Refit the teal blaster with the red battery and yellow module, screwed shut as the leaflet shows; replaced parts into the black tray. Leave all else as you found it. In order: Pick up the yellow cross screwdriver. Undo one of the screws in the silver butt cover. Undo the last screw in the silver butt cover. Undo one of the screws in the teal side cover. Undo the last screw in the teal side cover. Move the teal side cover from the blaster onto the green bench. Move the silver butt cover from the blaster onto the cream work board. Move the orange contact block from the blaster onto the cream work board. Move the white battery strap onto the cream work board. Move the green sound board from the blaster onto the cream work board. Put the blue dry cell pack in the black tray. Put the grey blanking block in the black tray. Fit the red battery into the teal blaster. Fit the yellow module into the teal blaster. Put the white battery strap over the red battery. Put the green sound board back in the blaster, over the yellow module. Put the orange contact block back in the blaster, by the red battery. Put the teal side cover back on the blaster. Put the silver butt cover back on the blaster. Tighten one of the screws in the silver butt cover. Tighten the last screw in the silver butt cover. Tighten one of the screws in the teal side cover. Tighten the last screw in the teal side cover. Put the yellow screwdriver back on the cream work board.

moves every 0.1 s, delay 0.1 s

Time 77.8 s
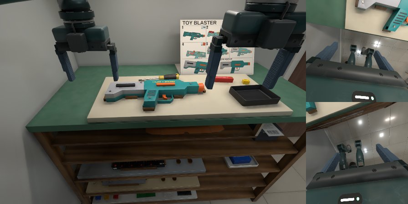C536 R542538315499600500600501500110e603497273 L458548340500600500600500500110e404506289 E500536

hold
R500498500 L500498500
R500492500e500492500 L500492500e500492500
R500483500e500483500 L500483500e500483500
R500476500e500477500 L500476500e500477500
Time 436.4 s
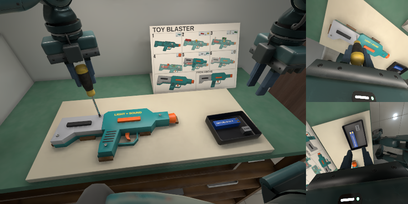C543 R568563328499600500512500401030e621538284 L451564335501600501598499520029e404512276 E481543

L499503500500556501500
L498503501500556501500e498509503
L498503501500553500500
L499503500500534500500
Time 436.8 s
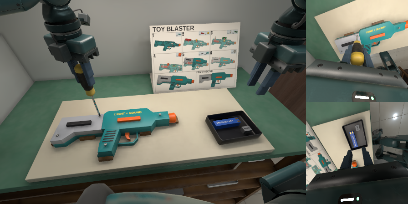C543 R568563328499600500512500401030e621538284 L451564336501600500584499445029e403515277 E481543

L499503500
hold
hold
L499503501500522501500
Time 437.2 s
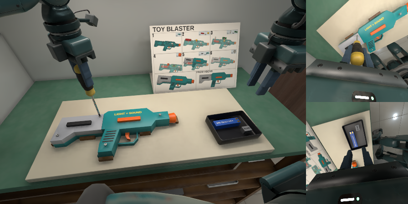C543 R568563328499600500512500401030e621538284 L451564336501600500577499437029e403516277 E481543

L499503501500539501500e500504502
L499503501500531501500
hold
hold
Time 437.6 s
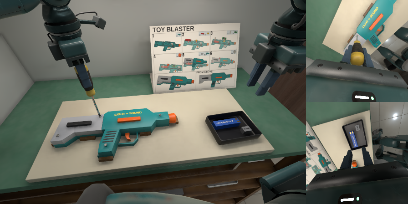C543 R568563328499600500512500401030e621538284 L451564336501600500550499414029e403517277 E481543

hold
L500502500500497501500
L500501500500493501500
L499498500500494500500
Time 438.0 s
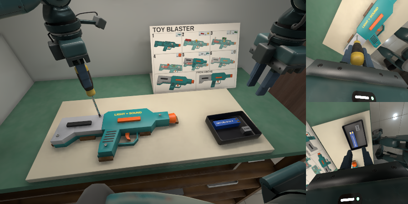C543 R568563328499600500512500401030e621538284 L451564336501600500554500416029e403517277 E481543

L499494500
L499489500
L501486499500499501500
L502485497500493501500
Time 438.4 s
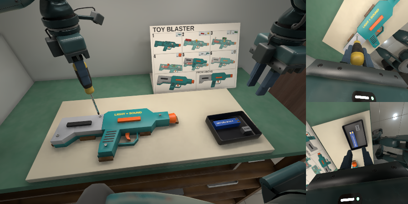C543 R568563328499600500512500401030e621538284 L451560336501600500557500418029e403515277 E481543

L503486493500485500500
L505489487500471500500e498487492
L507493482500459500500e496485490
L509496477499450500500e494486489
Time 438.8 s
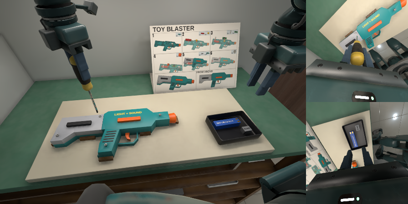C543 R568563328499600500512500401030e621538284 L452556332500600500579500439029e403512275 E481543

L509498475499445499500e494486488
L509499474499442499500e494485487
L510499474500441499500e496484487
L510500475500442500500e498482486
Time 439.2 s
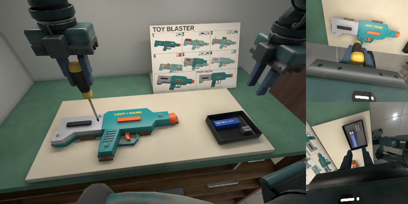C543 R568563328499600500512500401030e621538284 L456555320500600500597500524029e400504269 E481543

L510501475499442500500e500481486
L510501477499446499500e501482487
L509503479499452499500e502484488
L506508484499464500500
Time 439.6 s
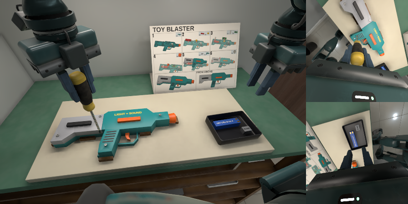C543 R568563328499600500512500401030e621538284 L460556310501600500552500585029e401496263 E481543

L503511490500477500500
L502508496500489500500
L500503499
hold
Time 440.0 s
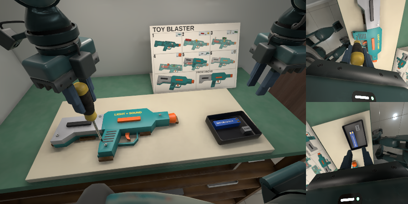C543 R568563328499600500512500401030e621538284 L461559307500600500532500595029e401495262 E481543

L500500500500500500500
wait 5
L502502499
L504504499
L504505499
L504506499
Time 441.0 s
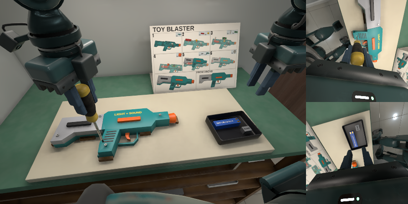C543 R568563328499600500512500401030e621538284 L462560307500600500532500595029e402495263 E481543

L503508499
L501509499500502500500
L500506500500511500500
L500504500500522500500
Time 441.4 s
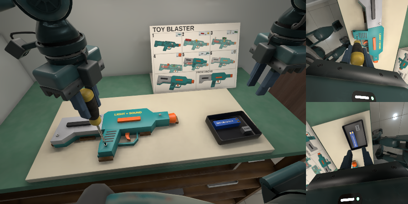C543 R568563328499600500512500401030e621538284 L463563307500600500533500594029e402496264 E481543

L499504500500528500500
L499503500500529500500e496508503
L499503500500529500500
L499503500500529500500
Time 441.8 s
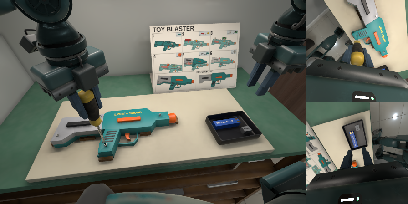C543 R568563328499600500512500401030e621538284 L463563307500600500564500577029e400499265 E481543

L499503500500529500500
L499503500500529500500
L499503500500529500500e498507503
L499504500500529500500
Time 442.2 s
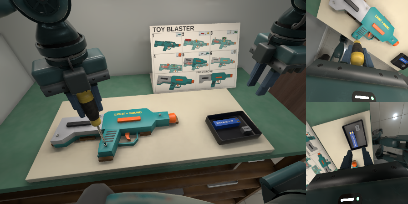C543 R568563328499600500512500401030e621538284 L463563306500600500592500539029e398503267 E481543

L499504500500529500500
L499504500500529500500
L499504501500528500500
L500504500500529501500e499506503
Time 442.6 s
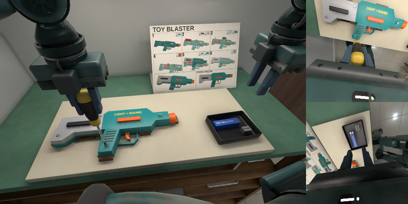C543 R568563328499600500512500401030e621538284 L463563306500600500600500498029e397507268 E481543

L500504500500529501500e499506503
L499504500500531500500e498507503
L499504501500539500500e497511504
L499504501500548500500e498513505
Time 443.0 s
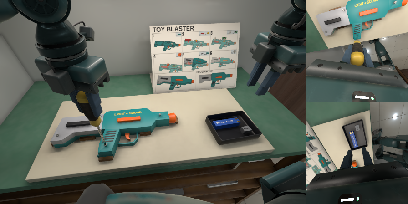C543 R568563328499600500512500401030e621538284 L463563306500600500589500455029e397509270 E481543

L499504501500553501500e498513505
L499504501500555500500e498513505
L499504501500554500500e498513505
L499504501500554500500e498513504
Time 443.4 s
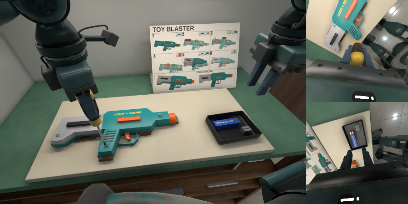C543 R568563328499600500512500401030e621538284 L463563307500600500534500406029e396514271 E481543

L500504501500554500500e498513504
L500504501500555500500e499512504
L500504501500555500500
L500504501500554500500
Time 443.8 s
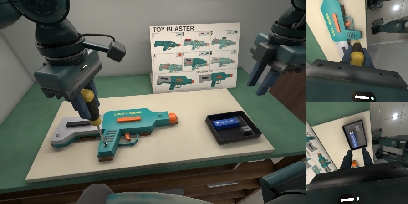C543 R568563328499600500512500401030e621538284 L463563307500600500457500409029e396518273 E481543

L500504500500554500500
L500504500500555500500e499511503
L500504500500554500500e499509502
L500504500500554500500e500510503
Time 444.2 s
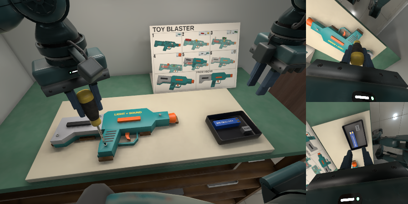C543 R568563328499600500512500401030e621538284 L463563307500600501406500466029e396522275 E481543

L500504500500555500500e500511503
L500504500500551500500e499510502
L500504500500533500500
hold
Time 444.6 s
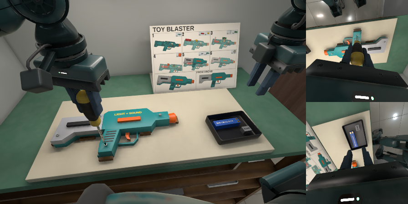C543 R568563328499600500512500401030e621538284 L463563307500600501407500538029e396526276 E481543

hold
hold
L500499501
L500496501499496500500e500488497
L500495501500476500500e499481494
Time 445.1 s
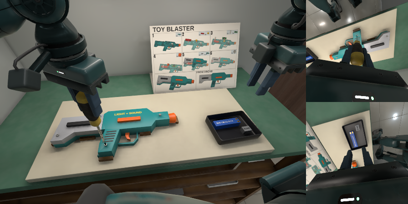C543 R568563328499600500512500401030e621538284 L463563307500600501409500542029e396526276 E481543

L499496500500454500500e498482493
L499499500500443499500e499486494
L500500501500441499500
L500500499500441500500
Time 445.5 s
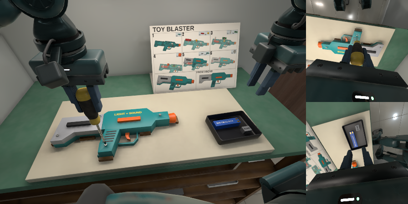C543 R568563328499600500512500401030e621538284 L463562307501600501403501477029e396518273 E481543

L499499499500440500500e501487495
L499499500500440500500
L500499500499439500500e502485495
L500500500499440500500
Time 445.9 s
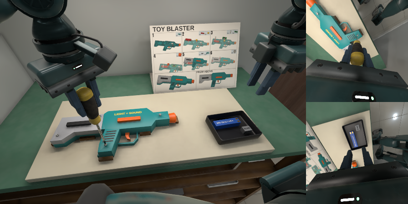C543 R568563328499600500512500401030e621538284 L463561307500600501455501411029e397512271 E481543

L500500499500441500500
L500500499500440499500
L500499499500440499500
L500499500500440500500
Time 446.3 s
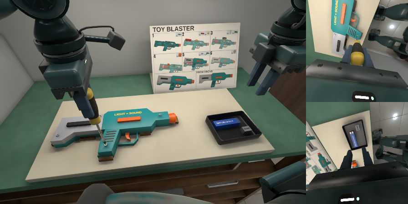C543 R568563328499600500512500401030e621538284 L463562307500600500540500408029e397508269 E481543

L501500500500439500500e505485494
L501500500500440499500
L501499500500440499500e505484493
L500499500499440499500
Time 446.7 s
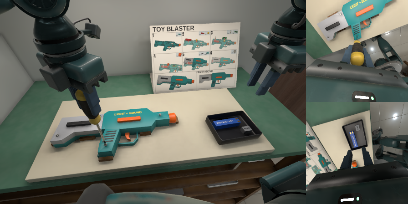C543 R568563328499600500512500401030e621538284 L463562307500600500596500472029e399502266 E481543

L501499500499440500500e508482492
L501500500500440500500
L501499500500440500500
L500500500500440499500e509482491
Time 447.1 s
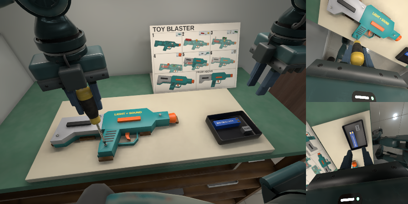C543 R568563328499600500512500401030e621538284 L463562307500600500589500546029e402496264 E481543

L500500501500444499500
L500503500500464500500
L500506500500489500500
L500504500500518500500
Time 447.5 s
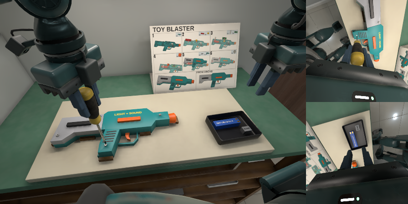C543 R568563328499600500512500401030e621538284 L463563307500600500533500594029e405491262 E481543

L500502500500538500500e493511506
L500501500501552500500
L500501500501558500500
L499501500500561500500e491518507
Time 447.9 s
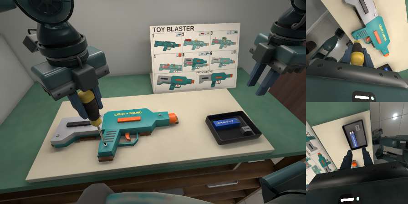C543 R568563328499600500512500401030e621538284 L463563306500600500572500569029e403495264 E481543

L499501501500561500500
L499501501500562500500e493516507
L499501501501561500500
L499501500501561500500
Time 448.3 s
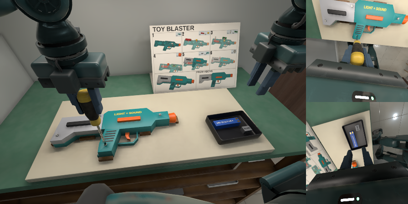C543 R568563328499600500512500401030e621538284 L463563307500600499597500477029e398504267 E481543

L500501501501562500500e496515506
L500501501501561501500
L500501501501561500500
L500502501501562500500e497510503
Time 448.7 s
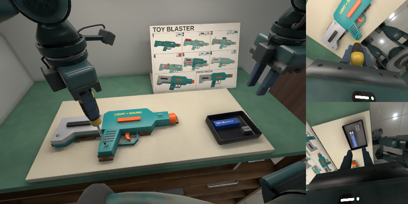C543 R568563328499600500512500401030e621538284 L463563307499600500543500410029e397511270 E481543

L500502501500561500500e499505502
L500502501501561500500
L500502501501561500500
L500502501500561500500e498513504
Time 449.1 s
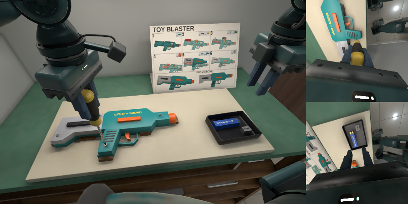C543 R568563328499600500512500401030e621538284 L463563307500600500456500410029e396515272 E481543

L501502501500562500500
R500500500 L501502501501562500500e499512504
L501502500501561500500
L501502500501561500500e499511503
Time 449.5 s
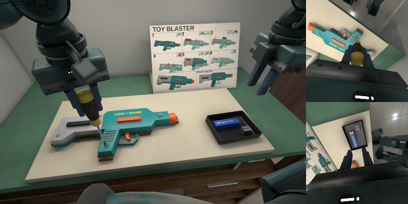C543 R568563328499600500512500401030e621538284 L463563307500600500406500467029e396518273 E481543

L501502500500557500500
L500502501500537500500
L500502500
hold
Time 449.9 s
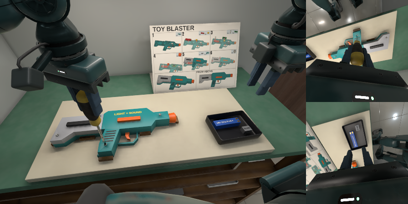C543 R568563328499600500512500401030e621538284 L463563307500600500409500542029e396522274 E481543

L500502500500500500500
hold
hold
L500499500
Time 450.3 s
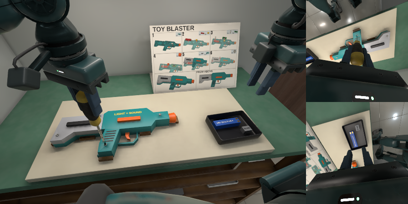C543 R568563328499600500512500401030e621538284 L463563307500600500410500543029e396522274 E481543

L500496500500496500500
L500495500500475500500e500490497
L500497500500453500500e500487496
L500499500500442500500
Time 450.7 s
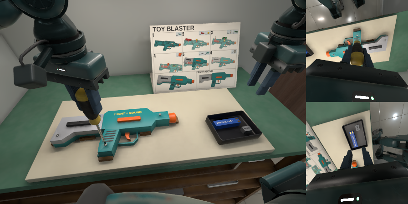C543 R568563328499600500512500401030e621538284 L463562307500600500402500520029e396521274 E481543

L500500500500441500500
L500500500500440499500e500488495
L499500499500440500500
L499499499500440500500e501485494
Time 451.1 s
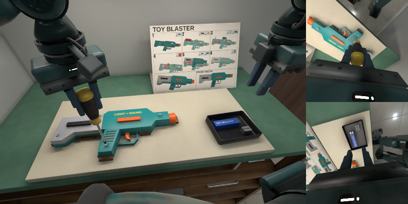C543 R568563328499600500512500401030e621538284 L463562307500600501429500430029e396515272 E481543

L500499499500440500500
L500499500500440499500e502486494
L500500500500439499500
L500500500500440500500e503486494
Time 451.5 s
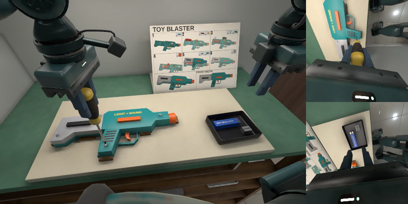C543 R568563328499600500512500401030e621538284 L463562307500600501497501400029e397510270 E481543

L500500499499440500500
L500499499500441499500e504484493
L500499500500440499500
L501499499500440499500e506483493
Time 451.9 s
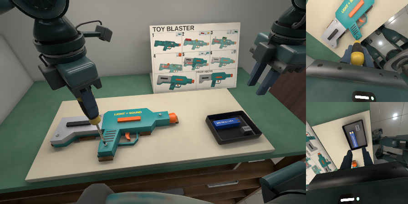C543 R568563328499600500512500401030e621538284 L463562307500600500582500442029e399503267 E481543

L501500500499440500500
L501500500500440500500e508483493
L501500500500440499500
L501499500500440499500e509482491
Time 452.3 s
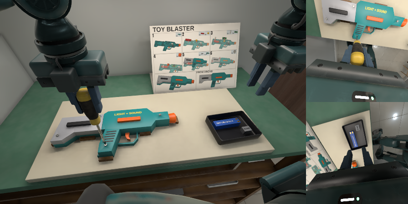C543 R568563328499600500512500401030e621538284 L463562306500600500597500526029e401496264 E481543

L500499500500440499500
L500499501500439500500e513481490
L500500501500443500500
L500502501500464500500
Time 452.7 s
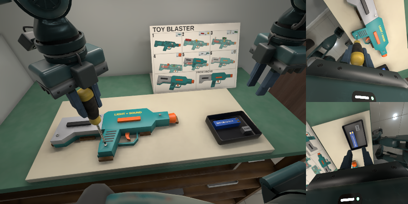C543 R568563328499600500512500401030e621538284 L463562307500600500544500590029e406489260 E481543

L500505500500490500500
L500505499500518500500
L500502500500538500500e492511506
L500501500500551500500
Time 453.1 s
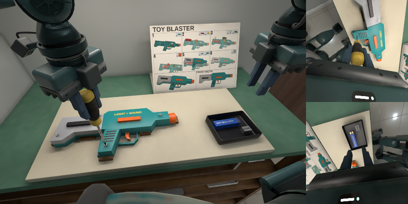C543 R568563328499600500512500401030e621538284 L463563307500600500557500582029e405490261 E481543

L499501500500558500500e488517508
L499501500500561500500
L499501500500561500500e490518508
L499502500500562500500
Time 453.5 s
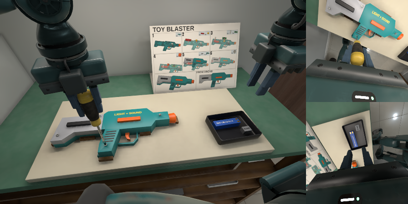C543 R568563328499600500512500401030e621538284 L463563306500600500599500510029e401498265 E481543

L499502500501562500500e492517507
L499502500501561500500
L499502501500561500500e495515506
L500502501500562501500
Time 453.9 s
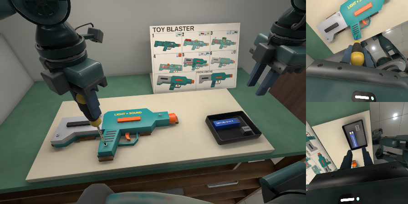C543 R568563328499600500512500401030e621538284 L463563306500600500578500437029e398503267 E481543

L500502501501562501500
L500502501501561500500e496515506
L499502501500561500500
L500502501500561500500e497514505
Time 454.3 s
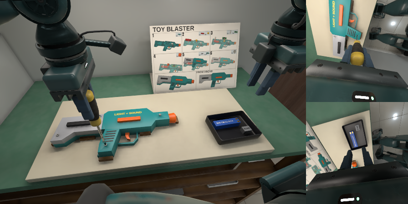C543 R568563328499600500512500401030e621538284 L463563307500600500500500400029e397510270 E481543

L500502501501562500500
L500502501501561500500e498513504
L500502501501561500500
L501503501500561500500e499511504
